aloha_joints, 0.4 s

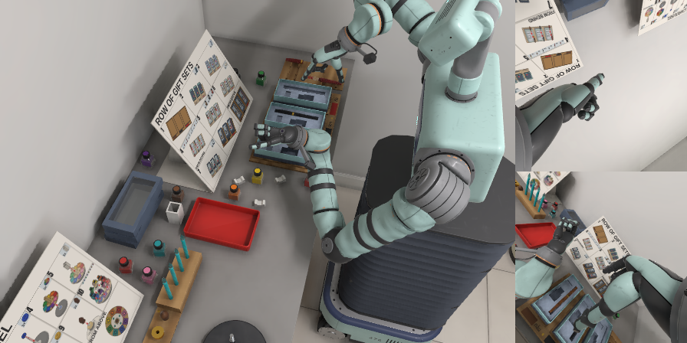R joints 108 60 -59 137 122 -115 129, 361 -76 327, 0 0 -100, 98 18 0, 61, tips 13 -11 103, 13 89 104, 5 36 62. L joints 37 14 -50 106 -61 -99 -49, 470 105 300, 18 42 89, -97 -5 22, 0, tips 54 -80 67, 19 -41 57, 4 -41 60. Torso joints 238. Base. Camera 274 865 1142, 16 -59 -79, -96 -27 0
[0.650, 0.239, -0.876, 1.844, -1.073, -1.732, -0.855, 0.00, 0.054, -0.080, 0.067, 0.019, -0.041, 0.057, 0.004, -0.041, 0.060, 1.892, 1.056, -1.034, 2.397, 2.127, -2.004, 2.259, 0.75, 0.013, -0.011, 0.103, 0.013, 0.089, 0.104, 0.005, 0.036, 0.062, 0.238, 0.000, 0.000, 0.000]

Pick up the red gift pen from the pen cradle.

[0.655, 0.233, -0.880, 1.838, -1.075, -1.734, -0.858, 0.00, 0.054, -0.080, 0.067, 0.019, -0.041, 0.057, 0.004, -0.041, 0.060, 1.884, 1.068, -1.027, 2.404, 2.126, -2.001, 2.252, 0.75, 0.013, -0.011, 0.104, 0.014, 0.089, 0.104, 0.005, 0.036, 0.062, 0.238, 0.000, 0.001, 0.000]
